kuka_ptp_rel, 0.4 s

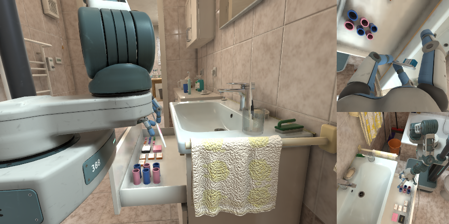R joints -12 -99 39 107 36 33 100, 256 426 791, 49 11 -87, 87 -18 47, 5, tips 0 -11 157, 97 0 156, 0 13 157, -97 0 156. Torso joints 534. Camera 300 -293 995, 2 97 -22, 100 -3 -5

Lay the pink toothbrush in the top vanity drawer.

PTP_REL {A1 -6.42, A2 12.27, A3 21.20, A4 -14.42, A5 -3.68, A6 0.74, A7 -0.77}
GRIP(0.0)
